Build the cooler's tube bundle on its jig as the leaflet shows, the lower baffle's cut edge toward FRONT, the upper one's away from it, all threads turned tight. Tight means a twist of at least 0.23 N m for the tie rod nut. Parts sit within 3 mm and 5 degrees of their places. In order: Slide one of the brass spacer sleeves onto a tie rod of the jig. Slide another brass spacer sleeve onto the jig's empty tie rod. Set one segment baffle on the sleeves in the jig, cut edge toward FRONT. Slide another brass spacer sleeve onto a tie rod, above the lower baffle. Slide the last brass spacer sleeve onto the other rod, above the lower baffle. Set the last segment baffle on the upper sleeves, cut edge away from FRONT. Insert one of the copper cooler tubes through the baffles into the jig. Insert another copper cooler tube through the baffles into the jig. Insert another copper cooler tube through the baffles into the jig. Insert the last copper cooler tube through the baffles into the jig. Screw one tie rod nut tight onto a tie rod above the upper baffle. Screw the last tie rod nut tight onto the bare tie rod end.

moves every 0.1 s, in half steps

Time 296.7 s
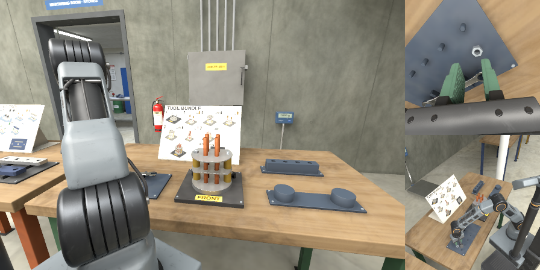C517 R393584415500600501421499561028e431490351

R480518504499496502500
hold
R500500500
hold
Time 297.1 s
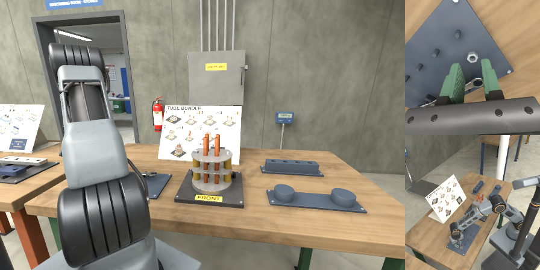C517 R392586416500600501421499561028e430492353

R502504501
R500516500
R500530500
R500534500
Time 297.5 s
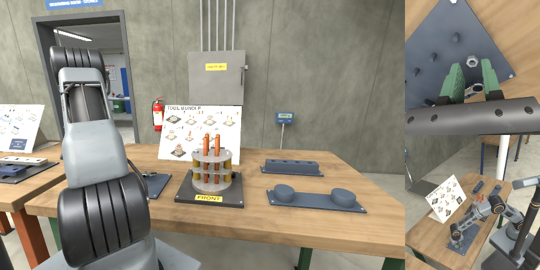C517 R392590416500600501421499561028e429493354

R501534498
R500528500
R500524500
R500514500
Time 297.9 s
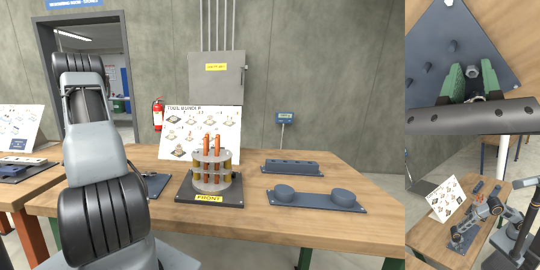C517 R392596416500600501421499561028e428496356

hold
hold
R500500500500500500472
hold
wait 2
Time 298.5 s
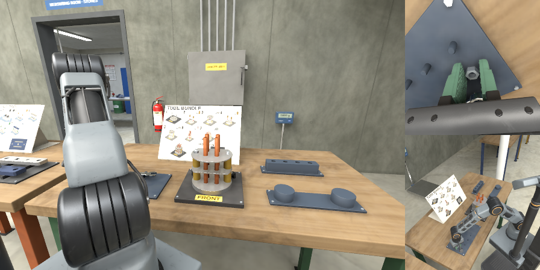C517 R392596416500600501421499561020e428496356

hold
hold
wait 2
R502482501
R504460499
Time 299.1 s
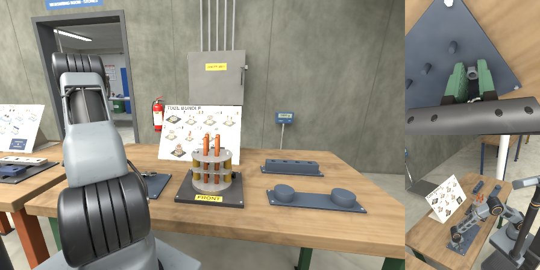C517 R392595416500600501421499561018e428495356

R522434497500492500500
R546420494500482500500
R568416492500466500500
R579420489500450500500
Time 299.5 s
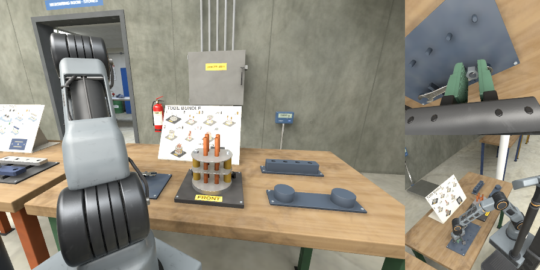C517 R400579415499600502413498550018e435487349

R588428488499436497500
R592432487499428497500
R596434489498424499500
R598438487498426499500
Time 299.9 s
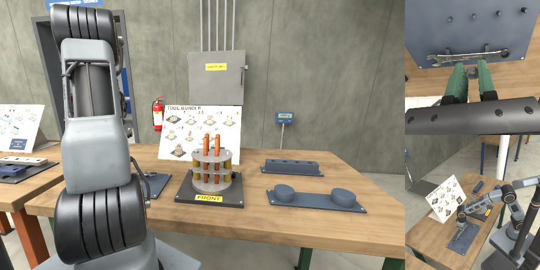C517 R419564412499600501400499502018e446479339

R600440488501424498500
R600444488501424498500
R602446488499424497500
R605448487499424497500
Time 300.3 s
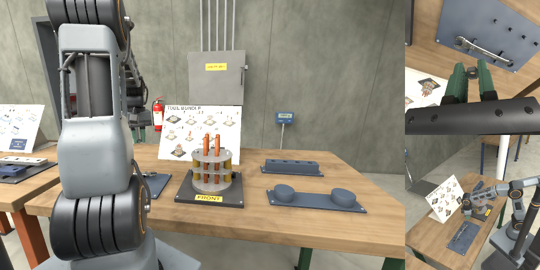C517 R440552409499600501414500450018e454475329

R605450487500424500500
R607454488500424500500
R607458488499426497500
R609458488499426497500
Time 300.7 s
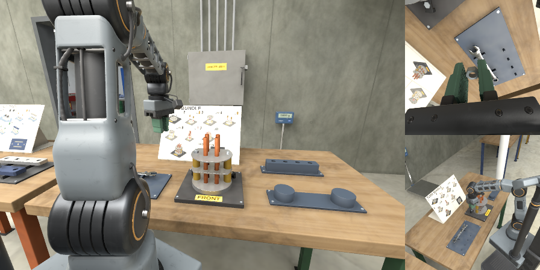C517 R463542406499600501452500412018e458473323

R611462489501424498500
R611466489500424500500
R611474487499424497500
R614480486501424498500
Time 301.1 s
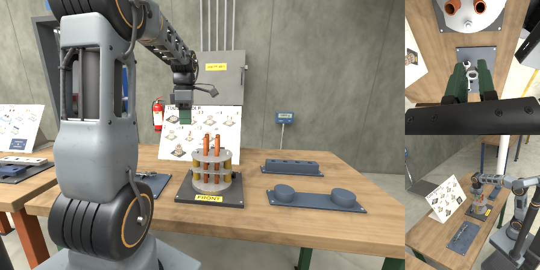C517 R486535403500600500505500400018e462473322

R617488487500424500500
R617500487500426500500
R611524489501434498500
R598546489501446498500
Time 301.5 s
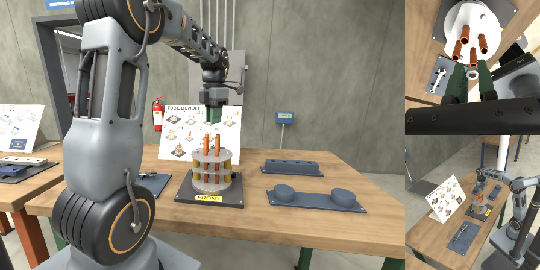C517 R509535400500600501555501416018e468474326

R569572493499464497500
R542590499501480498500
R516580501
R506556500500498500500
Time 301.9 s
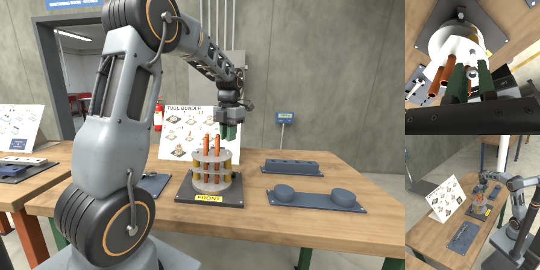C517 R520551399500600501569500427018e473477331

R501528498
R500510500
hold
hold
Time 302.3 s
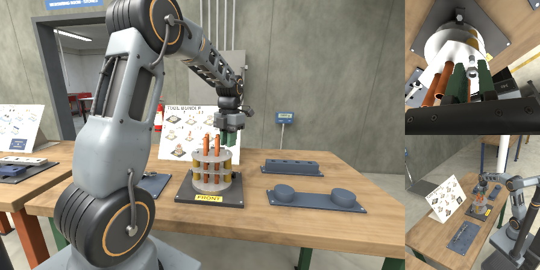C517 R520554398500600500569500428018e474477332

R499512502
R500522500
R500524500
R500520500
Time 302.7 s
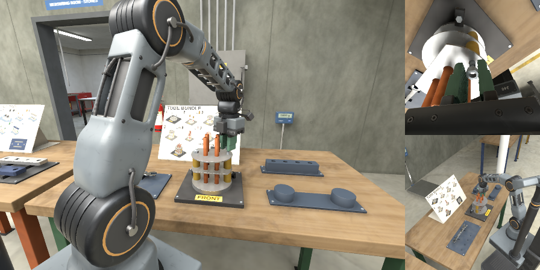C517 R520559398500600500569500427018e474478333

R500514500
R500510500
R500508500
R500506500
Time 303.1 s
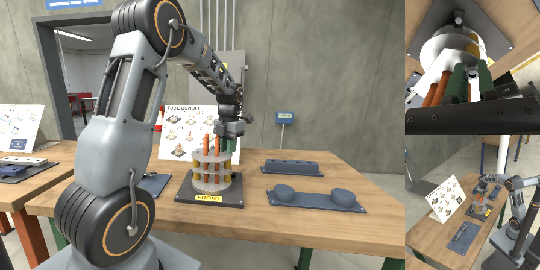C517 R520561399500600500569500427019e475478334

R500504500
hold
hold
R500502500500544500500
R500502500500590500500
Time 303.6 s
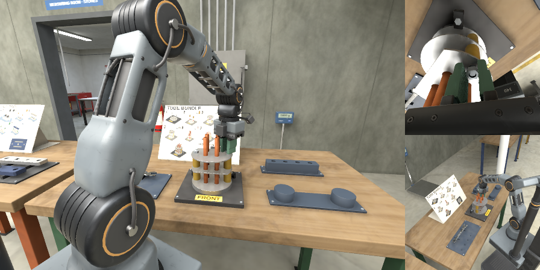C517 R520561399500600500560500420018e475478334

R500502500500610500500
R500502500500610500500
R500502500500612500500
R500502500500612500500
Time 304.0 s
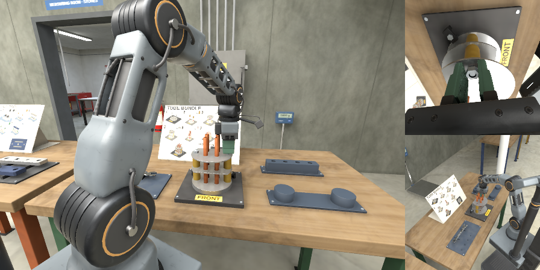C517 R520561398500600501485501401018e475478334

R500502500500612500500
R499502502500612500500
R499502502500610500500
R499502502500612500500
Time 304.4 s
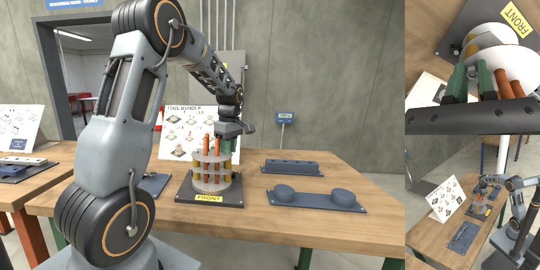C517 R520561398500600501418501443018e475478334

R499502502500612500500
R499502502500610500500
R499502502500610500500
R499502502500612500500
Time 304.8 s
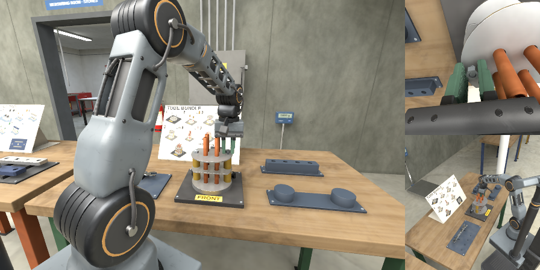C517 R520561398500600501402500520018e475478334

R501502503500612500500
R501502503500612500500
R501502503500610500500
R501502503500610500500
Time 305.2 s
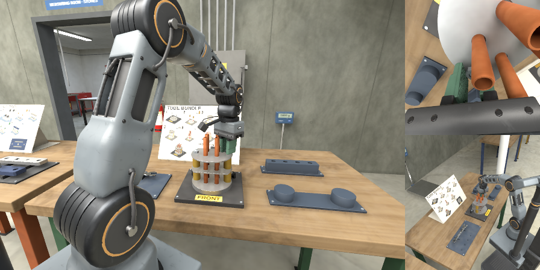C517 R520561398500600501446500584018e475478334

R502502501500612500500
R502502501500612500500
R502502501500612500500
R502502501500612500500
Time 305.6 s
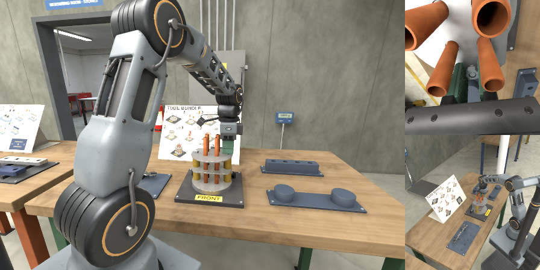C517 R520561399501600501524499597018e475478334

R502502501500610500500
R502502501500610500500
R502502501500612500500
R500502500500612500500
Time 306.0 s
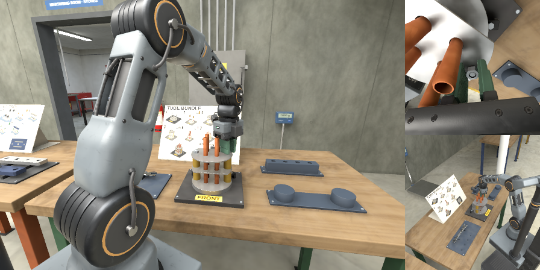C517 R520561399501600501587499550018e475478334

R500502500500610500500
R500502500500608500500
R500502500500594500500
R500502500500570500510
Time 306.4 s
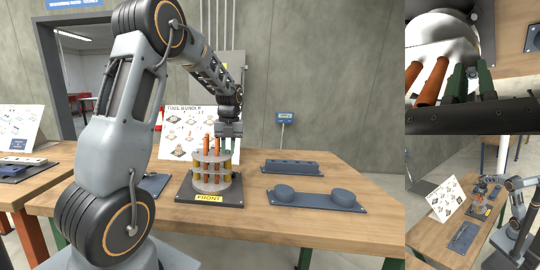C517 R520561399501600501597499477018e475478334

R500502500500540500505
hold
hold
hold
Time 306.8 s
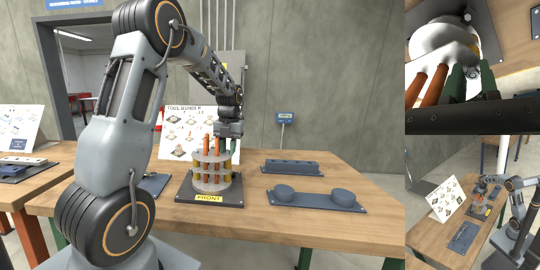C517 R520562399501600501592500460023e475478334

hold
hold
hold
R500500500500454500500
R500500500500406500500
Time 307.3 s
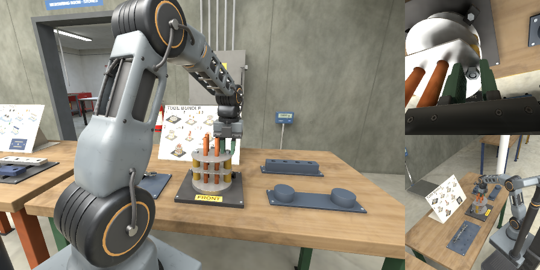C517 R520562399501600501598499481023e475478334

R500500500500386500500
R500500500500386500500
R500500500500386500500
R500500500500386500500
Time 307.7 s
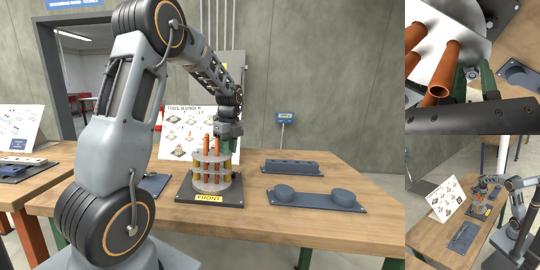C517 R520562399501600501580499560023e475478334

R500500500500384500500
R500498500500386500500
R501498498500386500500
R501500498500386500500
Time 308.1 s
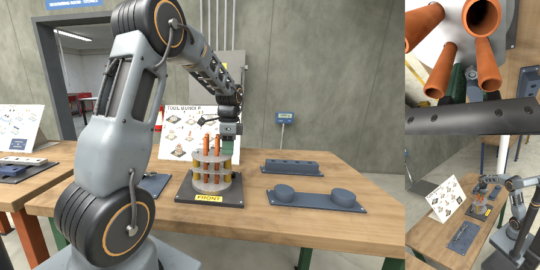C517 R520561398501600501509499600023e475478334

R500500500500386500500
R499500502498384499500
R500500500498386499500
R500500500500386500500
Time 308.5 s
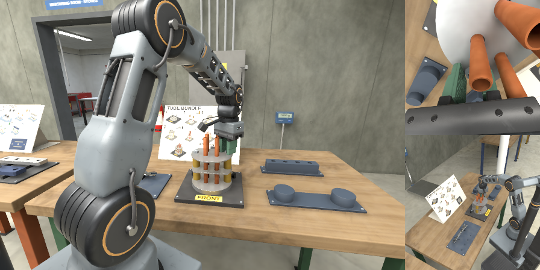C517 R520561399501600501432500573023e475478334

R500500500499386502500
R500500500500386500500
R502500501500386500500
R500500500500384500500
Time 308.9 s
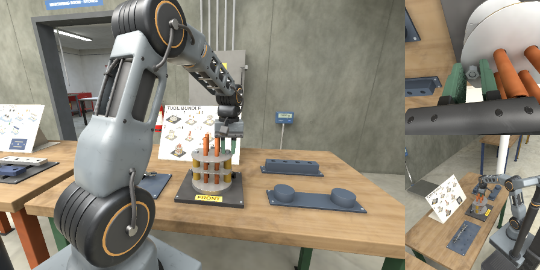C517 R520561399500600501400500498023e475478334

R500500500500386500500
R500500500500386500500
R500498500500384500500
R500500500500386500500
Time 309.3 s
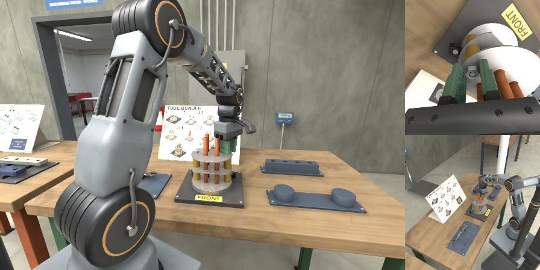C517 R520561399500600500435501424023e475478334

R500500500500386500500
R500500500500386500500
R500500500500386500500
R500500500500388500500
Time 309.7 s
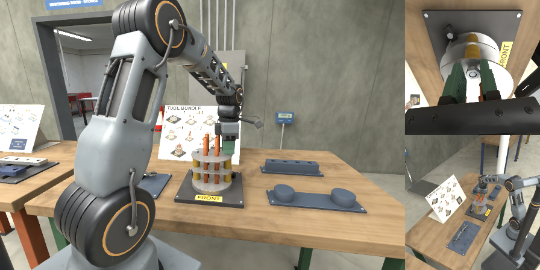C517 R520561399500600500512500401023e475478334

R500500500500394500500
R500498500500408500500
R500498500500444500500
R500500500500480500500
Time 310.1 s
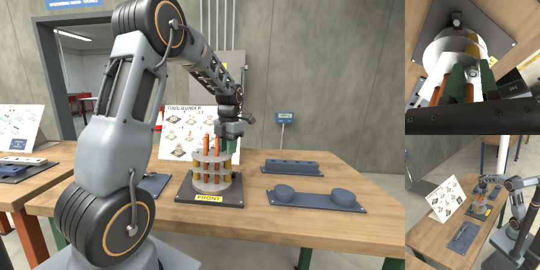C517 R520561399501600500561500421023e475478334

hold
R500500500500500500477
hold
hold
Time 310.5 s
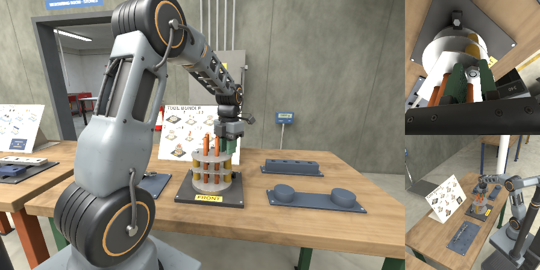C517 R520561399501600500562500421018e475478334

hold
R500500500
hold
R500500500500508500500
R500500500500548500500
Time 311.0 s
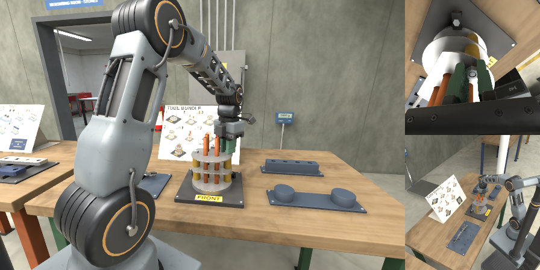C517 R520561398501600500560500420016e475478334

R500500500500590500500
R500500500500610500500
R500500500500614500500
R500500500500614500500
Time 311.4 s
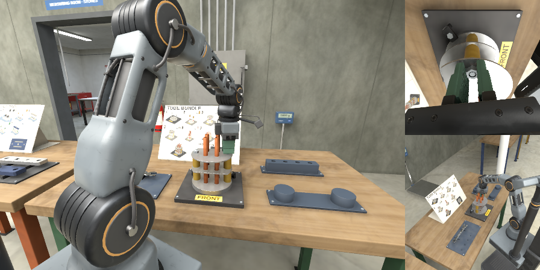C517 R520561398500600500491500400016e475478334

R500500500500614500500
R500500500500614500500
R500500500500614500500
R500500500500616500500
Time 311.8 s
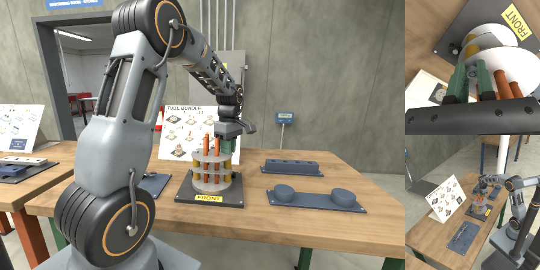C517 R520561398500600501421501439016e475478334

R500500500500616500500
R500500500500614500500
R500500500500614500500
R500500500500614500500
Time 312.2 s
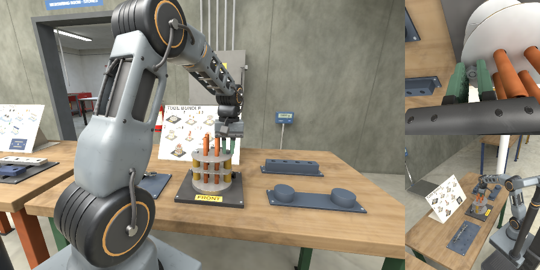C517 R520561398500600501402500519016e475478334

R500500500500614500500
R500500500500616500500
R500500500500614500500
R500500500500614500500
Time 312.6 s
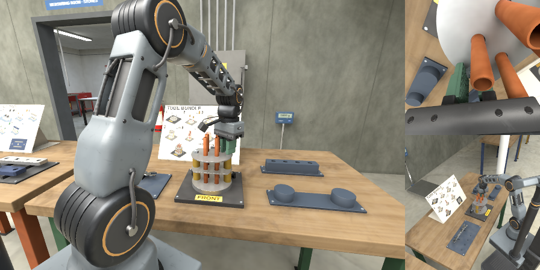C517 R520561398500600501448500585016e475478334

R500500500500614500500
R500500500500616500500
R500500500500616500500
R500500500500614500500
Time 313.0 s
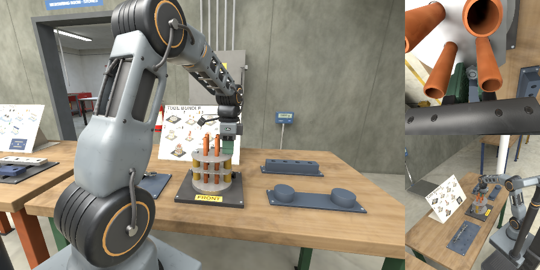C517 R520561398501600501529499596016e475478334

R500500500500614500500
R500500500500614500500
R500500500500616500500
R500500500500616500500
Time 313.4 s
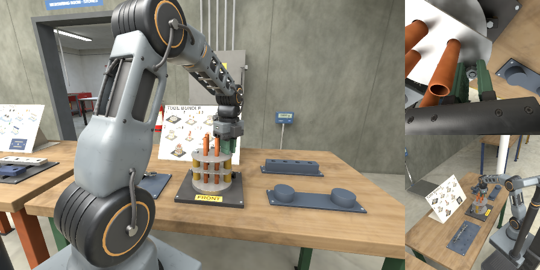C517 R520561398501600501590499543016e475478334

R500500500500614500500
R500500500500604500500
R500500500500590500510
R500500500500556500507
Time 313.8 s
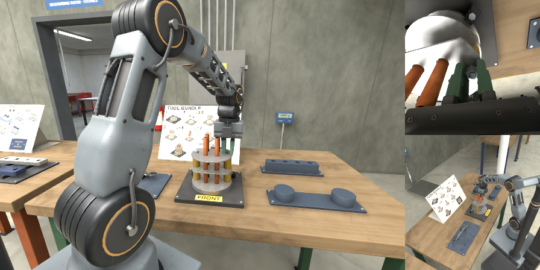C517 R520561398501600501595500469016e475478334

hold
hold
hold
hold
hold
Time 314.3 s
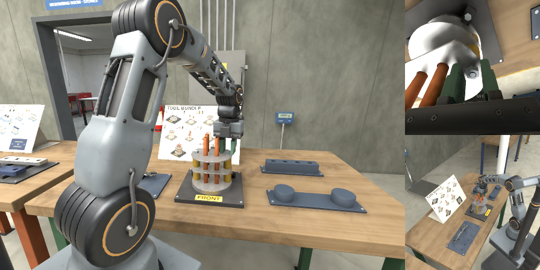C517 R520561399501600501592500461026e475478334

hold
hold
hold
hold
R500500500500456500500
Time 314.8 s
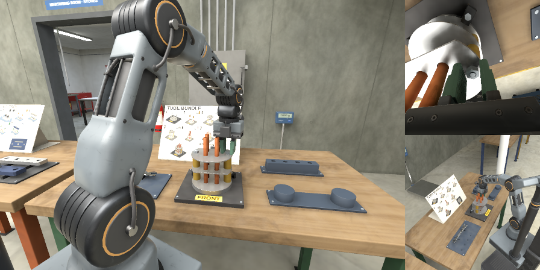C517 R520561398501600501592500461023e475478334

R500500500500410500500
R500500500500390500500
R500500500500386500500
R500500500500386500500
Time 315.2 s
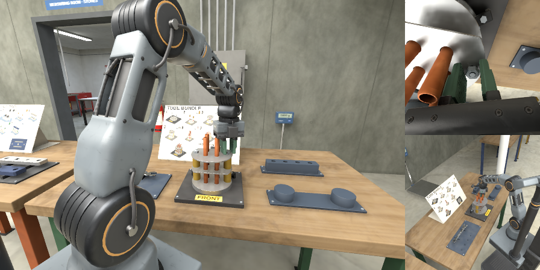C517 R520561399501600501595499532023e475478334

R500500500500388500500
R500500500500388500500
R500500500500386500500
R500500500500388500500
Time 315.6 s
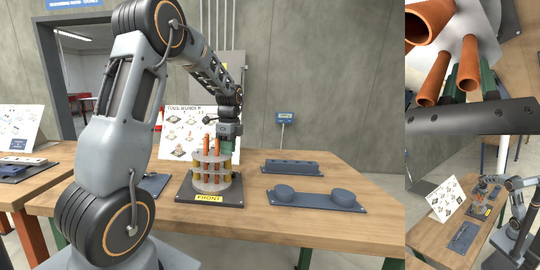C517 R520562399501600501541499591023e475478334

R500500500500388500500
R500500500500388500500
R500500500500386500500
R500500500500388500500
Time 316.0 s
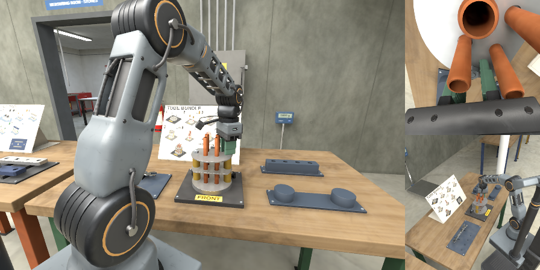C517 R520562399501600501461499592023e475478334

R502500501500388500500
R502500501500386500500
R500500500498386499500
R500500500498388499500
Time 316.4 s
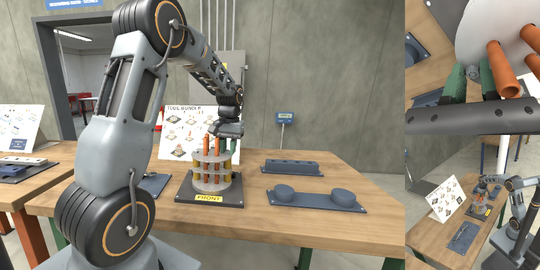C517 R520562399501600501406500534023e475478334

R500500500500388500500
R500500500500388500500
R500500500500388500500
R500500500500386500500
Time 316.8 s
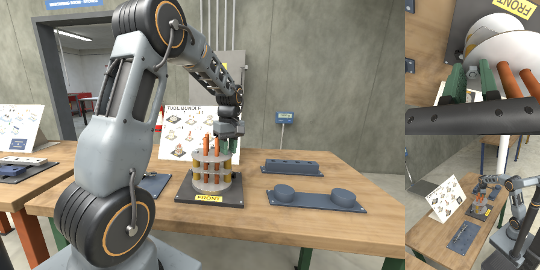C517 R520562399501600501411501454023e475478334

R500500500500386500500
R500500500500388500500
R500500500500392500500
R500500500500408500500
